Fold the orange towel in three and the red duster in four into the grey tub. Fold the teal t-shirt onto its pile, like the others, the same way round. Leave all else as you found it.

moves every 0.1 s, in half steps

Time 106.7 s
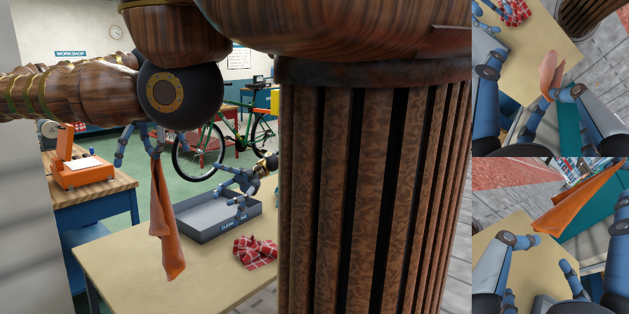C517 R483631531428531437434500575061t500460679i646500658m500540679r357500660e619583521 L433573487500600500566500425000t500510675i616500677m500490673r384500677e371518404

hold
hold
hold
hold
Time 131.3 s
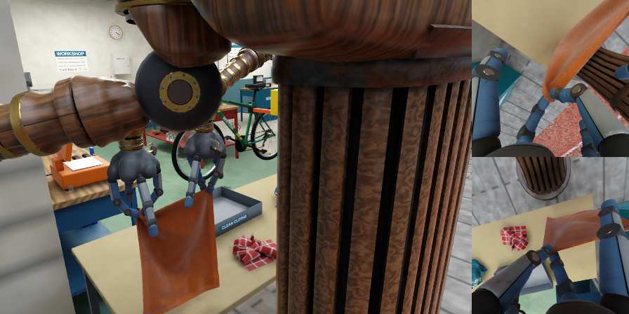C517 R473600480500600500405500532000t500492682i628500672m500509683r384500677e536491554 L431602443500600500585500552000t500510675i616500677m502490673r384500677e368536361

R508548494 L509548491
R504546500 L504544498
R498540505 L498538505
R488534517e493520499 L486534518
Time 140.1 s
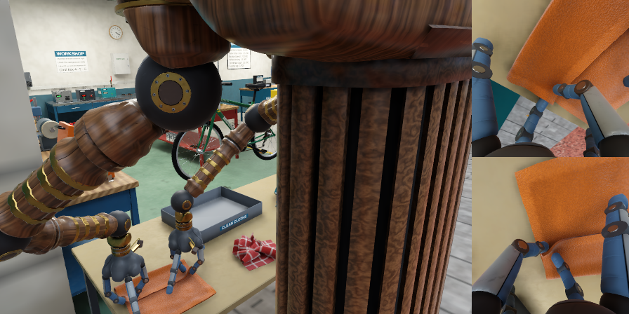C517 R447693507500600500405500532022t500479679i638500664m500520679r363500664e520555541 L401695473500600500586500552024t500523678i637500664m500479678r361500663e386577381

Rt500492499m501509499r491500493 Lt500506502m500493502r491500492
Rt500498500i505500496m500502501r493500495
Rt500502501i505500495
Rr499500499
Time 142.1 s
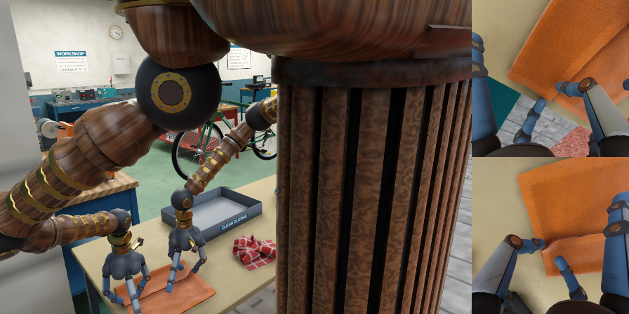C517 R447690507500600500405500532040t500469679i640500663m500529679r354500658e520554542 L402692472500600500586500552039t500530678i645500658m500471678r354500657e386577380

R502462499i503500497e495474509 L501458497
R502458499500502500500e501474511 L501452497
R504464498500504500500i505500496 L502458499500502500500
R503472501500508500500i503500497 L503468501500508500500
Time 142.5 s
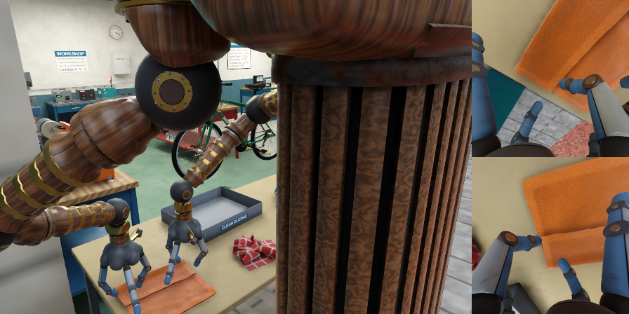C517 R447682507499600500406499534055t500463679i641500662m500537679r354500658e521548544 L402683472500600500586500550055t500537679i645500658m500463679r354500657e383572378

R500480504500516500500 L500478504500514500500e488480512
R496486506500524500500i505500496 L497484508500520500500e487478520
R493488508500528500500i505500496 L496486511500524500500
R491488513500528500500i508500493 L491486513500524500500
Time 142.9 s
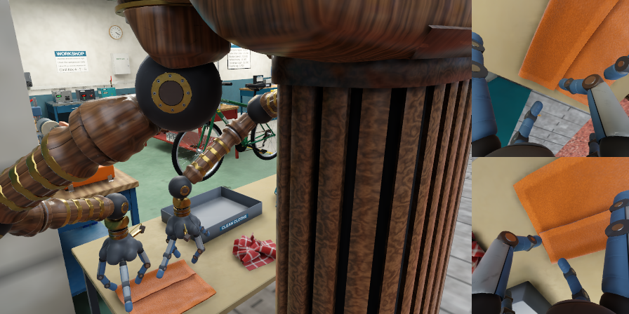C517 R446679509500600501414499551055t500463679i643500660m500537679r354500658e522548545 L401680474499600500593500536055t500537679i645500658m500463679r354500657e380568380

R488490517500528500500i504500496 L489488519500524500500
R484490521500528500500e496504495 L486488522500524500500
R482492527500526500500e491500495 L484490526500524500500
R479492530500526500500 L483492528500524500500
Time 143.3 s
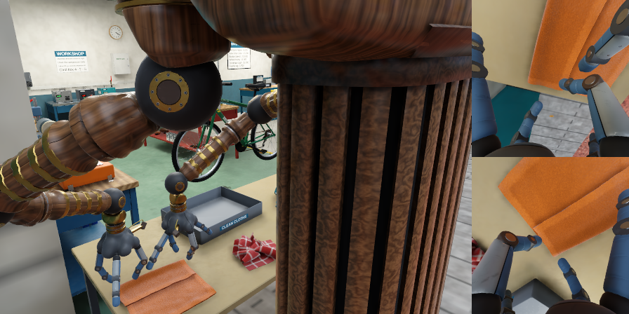C517 R442678514500600500427500568055t500463679i646500657m500537679r354500658e522548545 L397678479500600500598500518055t500537679i645500658m500463679r354500657e379564385

R476494532500528500500 L482494531500524500500
R475494535501528502500 L478492533500524500500e501484542
R476496532501524502500 L478494533500522500500e502484541
R477496529500522500500 L480494532501518502500
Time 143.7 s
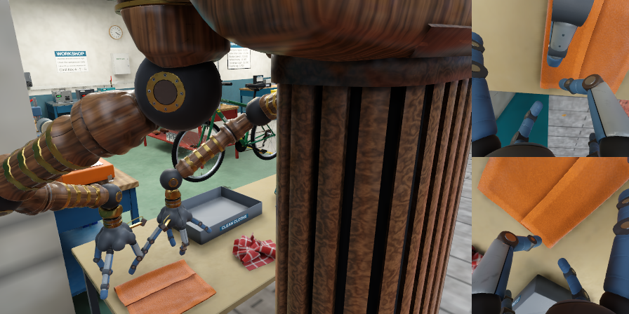C517 R436677522500600500442500581055t500463679i646500657m500537679r354500658e521549544 L392677487500600500600500500055t500537679i645500658m500463679r354500657e379561393

R483498524500518500500 L486496525501514502500
R488498517501512502500 L491498518500510500500
R495496509 L497498508502506499500
hold
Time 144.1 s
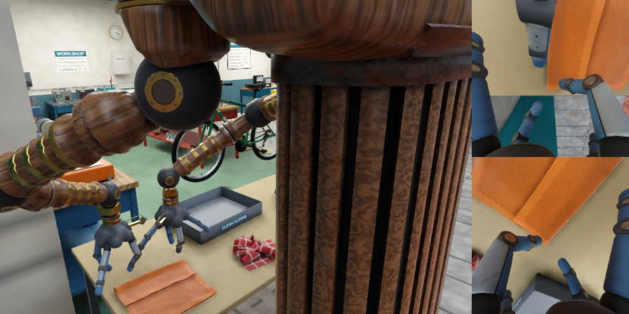C517 R433677525500600500448500586055t500463679i646500657m500537679r354500658e520551543 L390677490500600500600500493055t500537679i645500658m500463679r354500657e380560396

hold
hold
R501512502 L498510496
R501526502e484518486 L492524493
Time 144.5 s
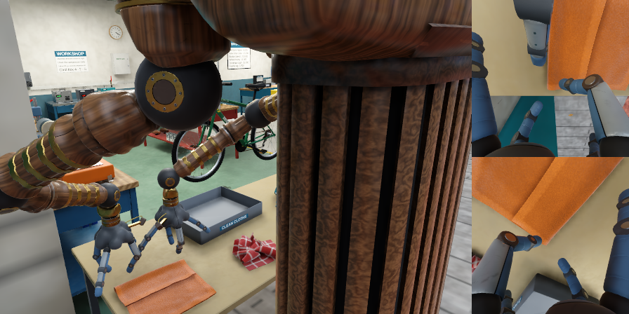C517 R433679525500600500448500586055t500463679i646500657m500537679r354500658e520551543 L389678490500600501600500493055t500537679i645500658m500463679r354500657e380561396

R501538502e484524481 L488538490498500501500
R502546504500500500500e487534478 L486546489
R502546504e489536477 L486546489
R502540504e487532478 L488540488501498502500
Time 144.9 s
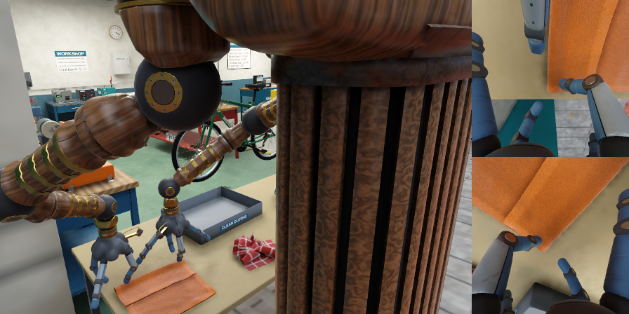C517 R433689526501600500448500586055t500463679i646500657m500537679r354500657e518557539 L386689488500600500600500493055t500537679i645500658m500463679r354500657e383566397

R501530502 L491530491
R502520499 L496520493
R502510499 L500510496
hold
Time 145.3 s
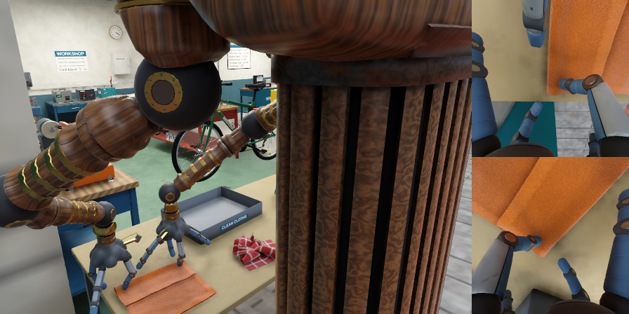C517 R432693526500600500448500586055t500463679i646500657m500537679r354500657e517561536 L385693486500600500600500494055t500537679i645500658m500463679r354500657e384568396

hold
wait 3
L500496500
R502496499
hold
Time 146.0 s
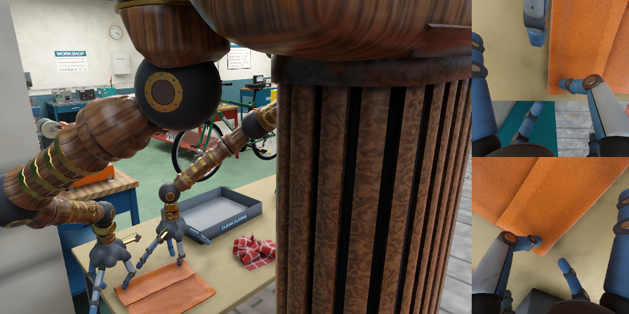C517 R432693526500600500448500586055t500463679i646500657m500537679r354500657e517561536 L384693487500600500600500494055t500537679i645500658m500463679r354500657e384568396

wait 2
R504500498
R504502498 L504500500
R502502499 L504504500
R502502499 L502504499
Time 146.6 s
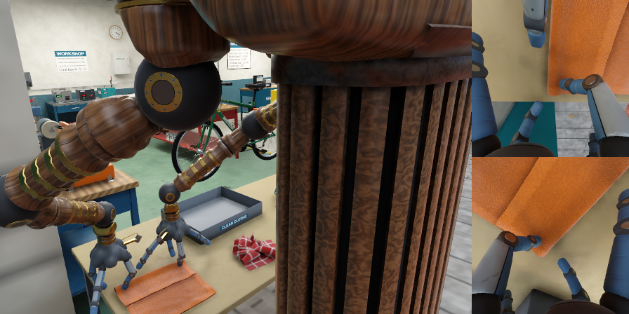C517 R432693526500600500448500586055t500463679i646500657m500537679r354500657e517561536 L385693487500600500600500494055t500537679i645500658m500463679r354500657e384569397

R502502499 L502502499
L502504499
R502500499 L502504499
R504502498 L502502499
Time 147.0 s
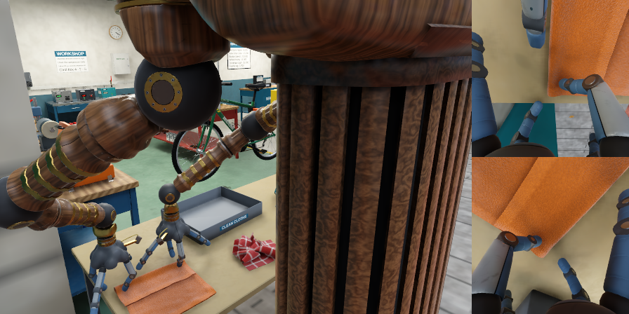C517 R432694526500600500448500586055t500463679i646500657m500537679r354500657e516561536 L384695487500600500600500494055t500537679i645500658m500463679r354500657e385570397

L502502499
R503500501
R503500501
R502502499 L504500498
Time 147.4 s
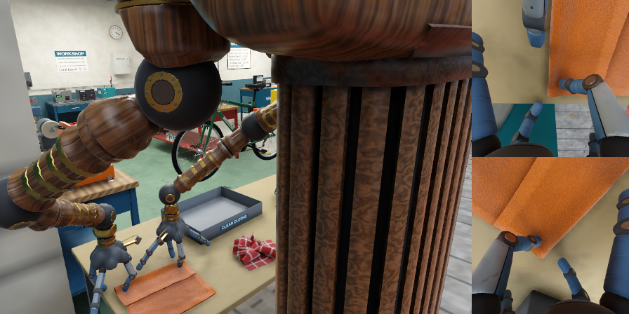C517 R432694526500600500448500586055t500463679i646500657m500537679r354500657e516562536 L384695487500600500600500494055t500537679i645500658m500463679r354500657e385570397

L504502498
hold
L502500499
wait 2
R504500498t500505500m500495500 L504500498t500495500m500504500
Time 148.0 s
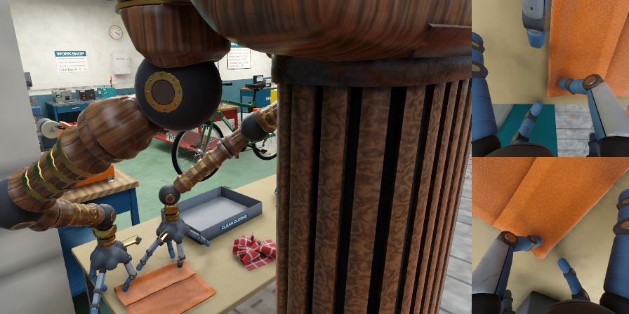C517 R432695526500600500448500586055t500463679i646500657m500537679r354500657e516562535 L384695487500600500600500494054t500537679i645500658m500463679r354500657e385570397

R505500496 L506500499
R506498495t500505500m500495500 L508500498t500495500m500504500
R506498495t500505500m500495500 L508500498t500495500m500505500
R506500495t500505500m500495500 L508500498t500496500
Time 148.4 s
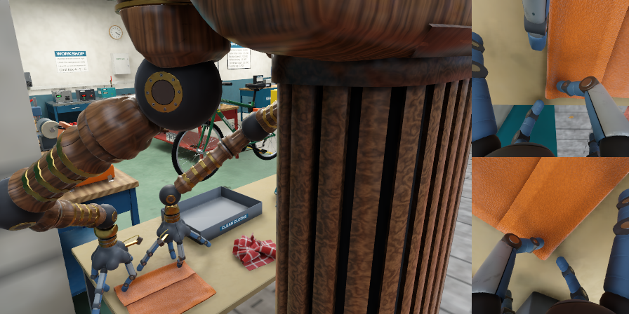C517 R433695525500600500448500586042t500470679i646500657m500531679r354500657e517562536 L386695487500600500600500494042t500530679i645500658m500468679r354500657e385570397

R505500493t500505500m500495500 L508500498t500496500m500505500
R505498493t500505500m500495500 L508500498t500496500m500505500
R505498493t500505500m500495500 L508500498t500496500m500505500
Rt500505500m500494500 L508500498t500496500m500505500
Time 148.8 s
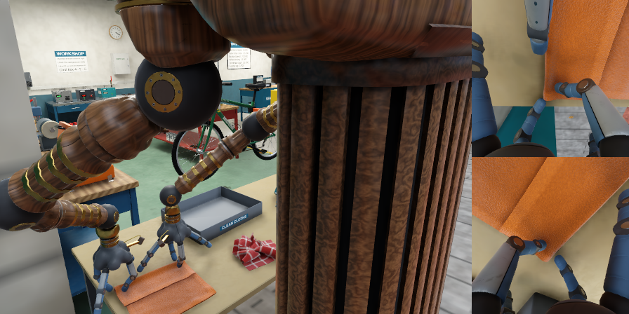C517 R434695524500600500448500586030t500476679i646500657m500525679r354500657e517562536 L387695487500600500600500494032t500525678i645500658m500474679r354500657e386570397

R505500496t500505500m500494500 L508500498t500496500m500505500
R505500493t500505500m500494500 L508500498t500496500m500505500
R505498493t500505500m500494500 L508500498t500496501m500505500
R506498495t500505500m500494499 L508502498t500496501m500505500
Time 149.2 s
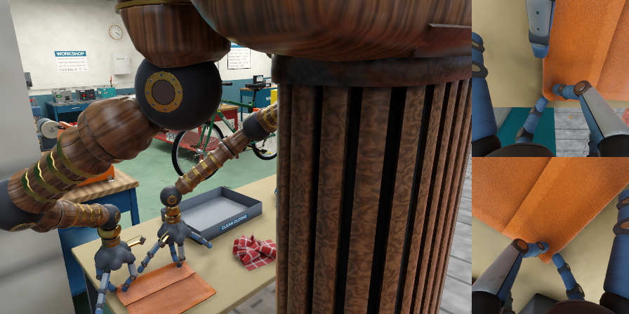C517 R434695523500600500448500586017t500482679i646500657m500519680r354500657e518562536 L388695487500600500600500494021t500520679i645500658m500479679r354500657e386571397

R506502495t500505500m500494499 L508502498t500496501m500506500
R505504493t500505500m500494499 L508502498t500495500m500506500
R505504493t500505500m500494500 L508504498t500495500m500506500
R506504495t500505500m500494500 L508504498t500495500m500506499
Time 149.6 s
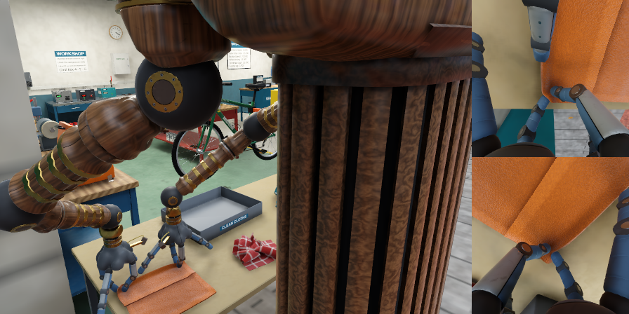C517 R435695522500600500448500586007t500488679i646500657m501514680r354500657e518562536 L390695486500600500600500494008t500513679i645500658m500485680r354500657e386571397

R506504495t500505500m499493499 L508502498t500495500m500507499
R506504495t500506500m499497499 L508504498t500495500m500507499
R507504492t500507496i499500501m499488493r501500501 L508504498t500501500m500507499
Rt500518488i494500505m499470481r506500505 Lt500489494i498500502m500519489r502500502
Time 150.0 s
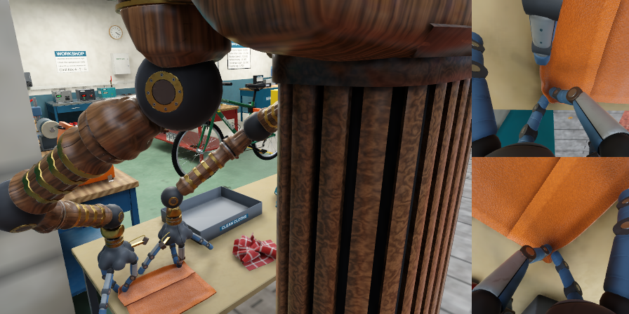C517 R436695521500600500448500586003t500491680i646500658m501514681r355500658e518562536 L391695486500600500600500494004t500510679i645500658m500486682r354500657e386571397

Rt500528479i492500506m499456467r508500506 Lt500478486i494500505m500536475r504500504
R504504498t500530477i492500506m499454463r508500506 Lt500469478i492500506m500545462r507500506
Ri492500506r508500506 Li492500506r508500506
Ri492500506r508500506 Li492500506r508500506
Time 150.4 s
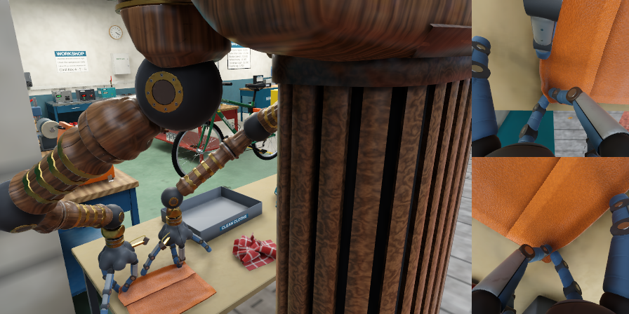C517 R436695521500600500448500586001t500491679i636500665m501512680r365500666e518563536 L391696486500600500600500494002t500508678i637500664m500487681r362500664e386571397

Rt500530478i492500505r508500505 Li492500505r508500506
Ri492500505r508500505 Li492500505r508500505
Ri492500505r508500505 Li492500505r508500505
Ri492500505r508500505 Li492500505r508500505
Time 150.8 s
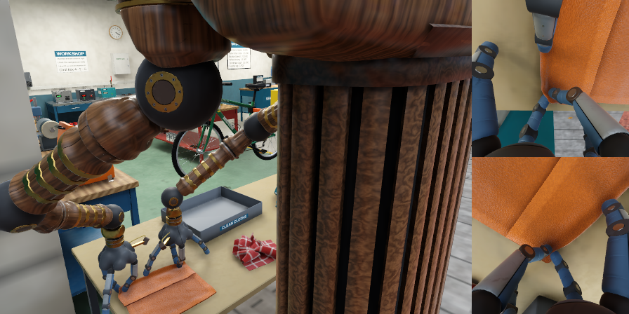C517 R436695521500600500448500586001t500491679i627500671m501512680r374500672e518563536 L391696486500600500600500494002t500508678i628500670m500487681r371500670e386571397

Ri492500504r509500504 Li492500504r508500505
Ri491500504r509500504 Li492500504r509500505
Ri492500504 Li493500504r509500504
Rr503500502 Lr507500503
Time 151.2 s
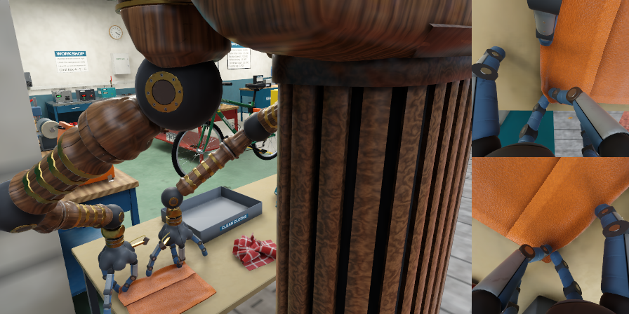C517 R436695521500600500448500586001t500491679i617500676m501512680r384500676e518563536 L391696486500600500600500494002t500508678i619500675m500487681r382500676e386571397

Li496500502
hold
R505502497
R505494497 L503494496
R505484497 L505484496
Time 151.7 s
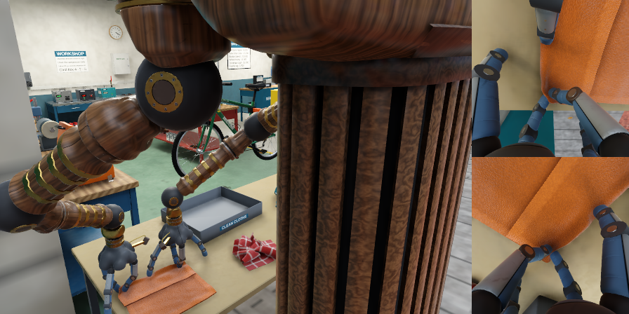C517 R436695521500600500448500586001t500491679i616500677m501512680r384500677e519562537 L392695486500600500600500494001t500508678i615500677m500487681r384500677e386571396

R506472495 L507472492
R506462495 L509460491
R506458495 L509460491
R506464495e501478511 L507464492e488480499
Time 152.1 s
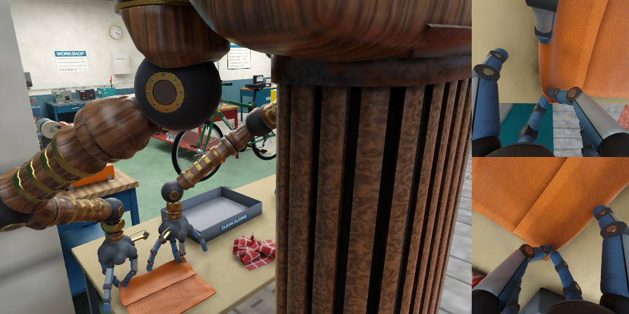C517 R437688520500600500448500586001t500491679i616500677m501512680r384500677e521558540 L393688485499600500600501494001t500508678i615500677m500487681r384500677e383568392

R505472496e496482506 L507472496
R504480498 L505480497
R504490498
L502494499
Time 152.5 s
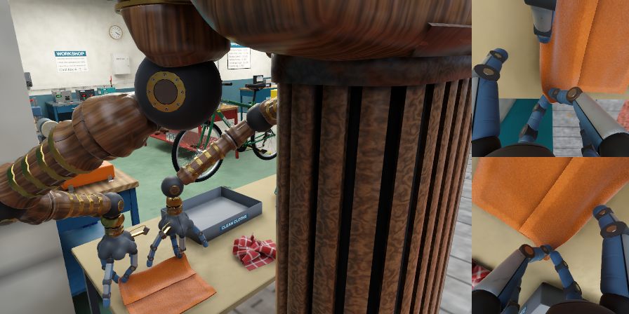C517 R437683519500600500448500586001t500491679i616500677m501512680r384500677e522555542 L393684484499600500600501494001t500508678i615500677m500487681r384500677e381565392

hold
hold
hold
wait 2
R499512503 L501512502
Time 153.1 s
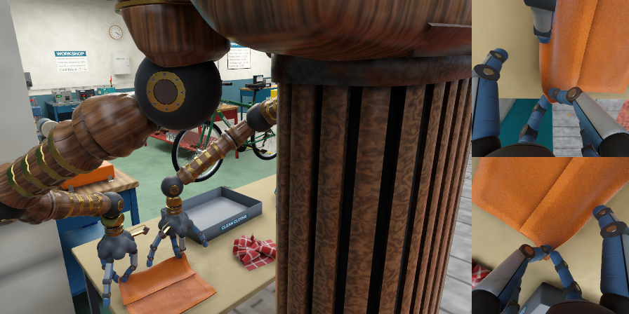C517 R437683519500600500448500586001t500491679i616500677m501512680r384500677e522555542 L393684484500600500600500494001t500508678i615500677m500487681r384500677e381565392

R496524506 L498526505
R496528506 L496532506
R496528506 L496530506
R496528506 L498530505
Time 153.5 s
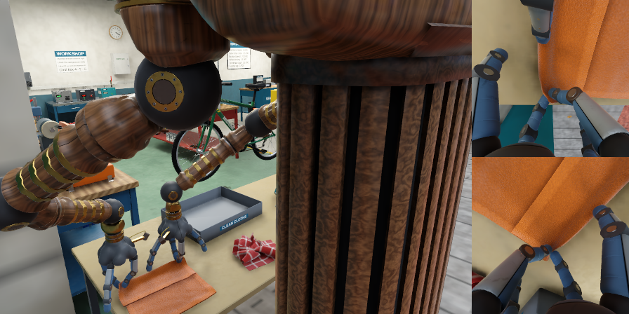C517 R436690521500600500448500586001t500491679i616500677m501512680r384500677e520559539 L392691486500600500600500494001t500508678i615500677m500487681r384500677e384569394

R495526504e485518483 L495526504
R497514504e488510488 L499514503
Re495504494
L502498499
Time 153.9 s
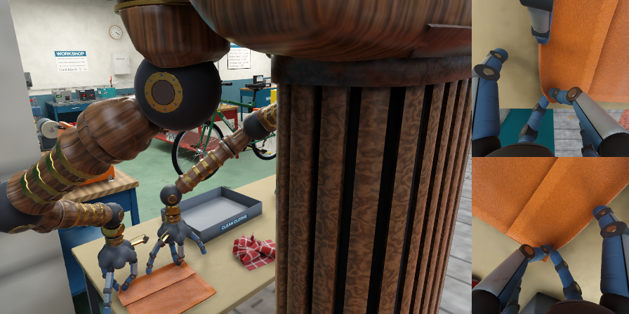C517 R435693522500600500448500586001t500491679i616500677m501512680r384500677e518561537 L391694486500600500600500494001t500508678i615500677m500487681r384500677e386571396

hold
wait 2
R501496506t500525481i503500499m499461469r497500499
R501494511t500502493i514500493m499486487r486500492
R501492511500502500500t500478499i521500487m499519498r476500485
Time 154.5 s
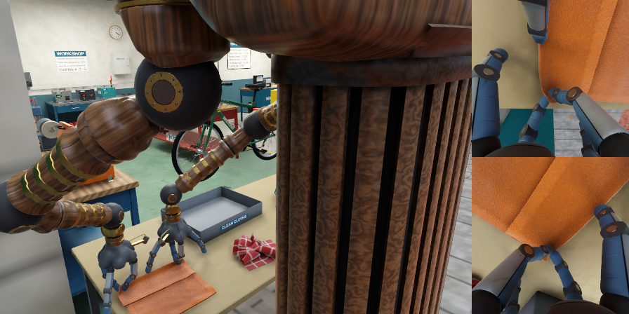C517 R435693523500600500448500586002t500490678i620500675m501511679r380500675e519561537 L391694486500600500600500494001t500508678i615500677m500487681r384500677e386571396

R501492511500506500500t500469501i524500484m499531500r478500486
R502490508500508500500t500469502i518500487m499536502r485500489
R503490505500508500500t500484501i511500491m500520502r491500493
R503492505501508502500t500495500i505500496m500506500r494500495
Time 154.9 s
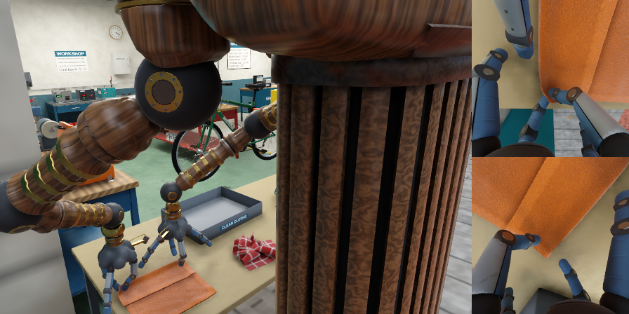C517 R435691525500600500453500588065t500458678i644500659m500542678r358500660e519560538 L391694486500600500600500494001t500508678i615500677m500487681r384500677e386571396

R504492505501510502500t500500501m500500501
R504492503500510500500t500501500
R504492503500508500500
R504492505500508500500
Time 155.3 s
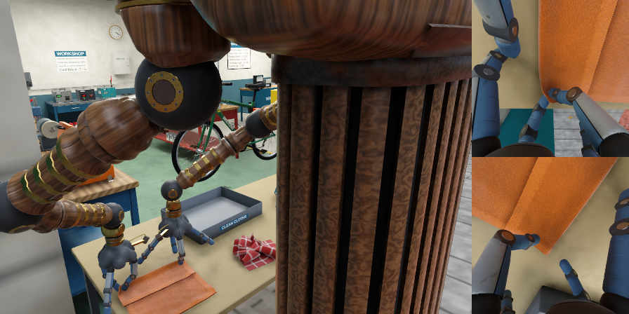C517 R435690526500600500459500591065t500458679i646500657m500542679r354500658e521560539 L391694486500600500600500494001t500508678i615500677m500487681r384500677e386571396

R504492505500510500500
R504494503500510500500
R503494501500508500500e495498498
R503494501500508500500e493496499
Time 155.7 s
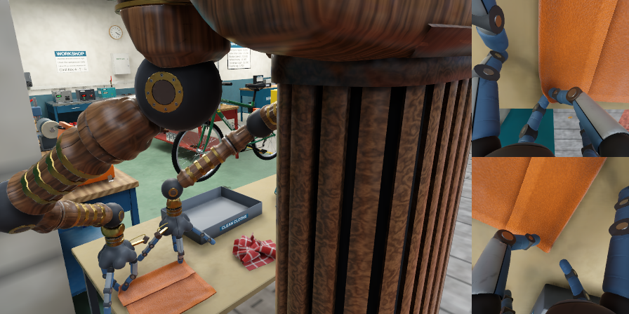C517 R435688527500600500466500594065t500458679i646500657m500542679r354500658e521559540 L391694486500600500600500494001t500508678i615500677m500487681r384500677e386571396

R503494501500510500500
R504496500500510500500
R503496501500508500500
R503496501500508500500
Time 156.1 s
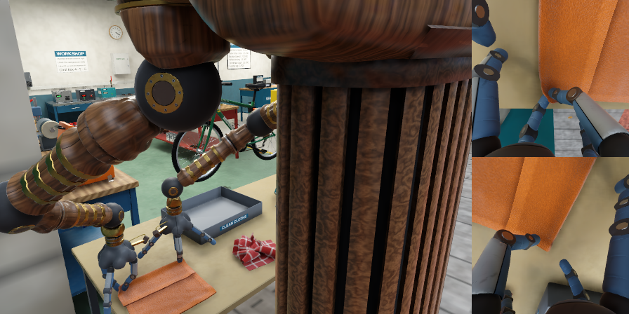C517 R435688527500600500473500596065t500458679i646500657m500542679r354500658e522559540 L391694486500600500600500494001t500508678i615500677m500487681r384500677e386571395

R502496499500506500500
R504496498500504500500
R504498498500504500500
R502498499
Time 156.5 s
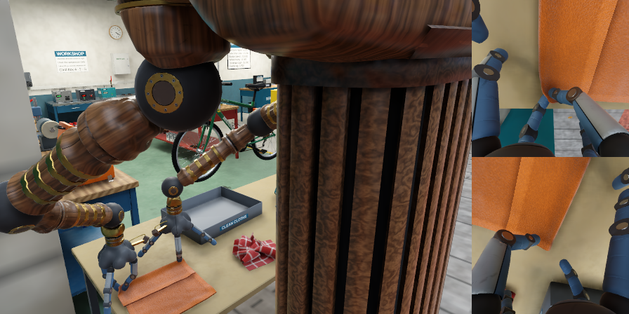C517 R435687527500600500477500597065t500458679i646500657m500542679r354500658e522559540 L391694486500600500600500494001t500508678i615500677m500487681r384500677e386571395

hold
hold
hold
R504506500496502500500
R505516502493504499500
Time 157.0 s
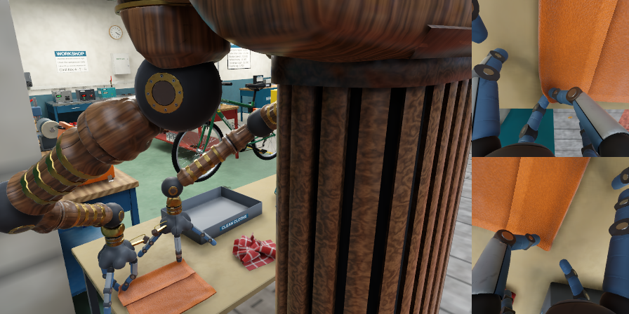C517 R435688527501600499477501597065t500458679i646500657m500542679r354500658e522560540 L391694486500600500600500494001t500508678i615500677m500487681r384500677e386571395

R507520505491504500500
R506518504491502500500
R508518503491502500500
R506516504493502499500
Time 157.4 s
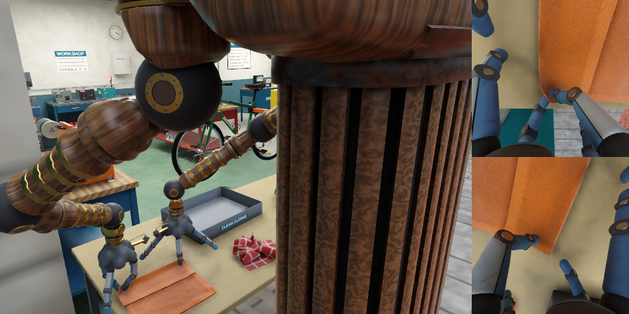C517 R437693528501600492480508598065t500458679i646500657m500542679r354500658e523565538 L391694486500600500600500494001t500508678i615500677m500487681r384500677e386571395

R504508503496502500500
R504502498
hold
hold
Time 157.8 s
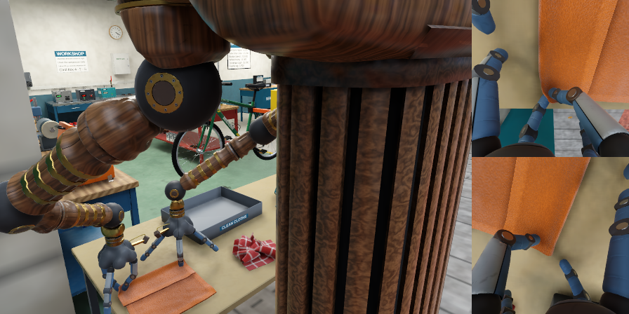C517 R437694528501599490481511598065t500458679i646500657m500542679r354500658e524566537 L391694486500600500600500494001t500508678i615500677m500487681r384500677e386571395

hold
R502500499
R502502499
hold
R502500499
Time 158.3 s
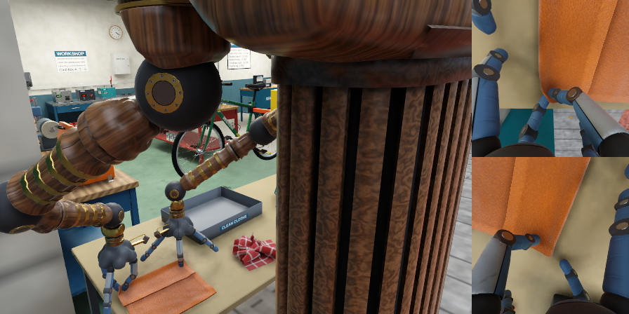C517 R437695528501599490481510598065t500458679i646500657m500542679r354500658e524566537 L391694486500600500600500494001t500508678i615500677m500487681r384500677e386571395

R502502499
R504504498
R503504496
R503504496
